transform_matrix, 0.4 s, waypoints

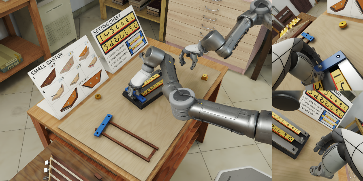R 625 -141 964, 0 0 -100, 98 -21 0, 40, tips 14 23 134, 26 79 136, 7 79 135, -11 43 71. L 775 129 881, 0 -1 -100, -19 -98 1, 20, tips 16 -33 134, 25 -69 135, 8 -69 135, -11 -46 60. Base. Camera 222 919 1843, 41 -59 -70, -82 -57 0
right matrix: 0.210 0.978 0.001 0.625 0.978 -0.210 -0.001 -0.141 -0.001 0.001 -1.000 0.964; gripper: 0.040; thumb: 0.014 0.023 0.134; index: 0.026 0.079 0.136; middle: 0.007 0.079 0.135; ring: -0.011 0.043 0.071
left matrix: 0.981 -0.192 0.004 0.775 -0.192 -0.981 -0.006 0.129 0.005 0.005 -1.000 0.881; gripper: 0.020; thumb: 0.016 -0.033 0.134; index: 0.025 -0.069 0.135; middle: 0.008 -0.069 0.135; ring: -0.011 -0.046 0.060
base: 0.000 0.000 0.000

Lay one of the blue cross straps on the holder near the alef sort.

right matrix: 0.210 0.978 0.001 0.625 0.978 -0.210 -0.002 -0.141 -0.002 0.001 -1.000 0.963; gripper: 0.041
left matrix: 0.982 -0.191 0.004 0.775 -0.191 -0.982 -0.005 0.129 0.005 0.004 -1.000 0.883; gripper: 0.022; thumb: 0.016 -0.032 0.134; index: 0.025 -0.070 0.135; middle: 0.007 -0.070 0.135; ring: -0.011 -0.045 0.061
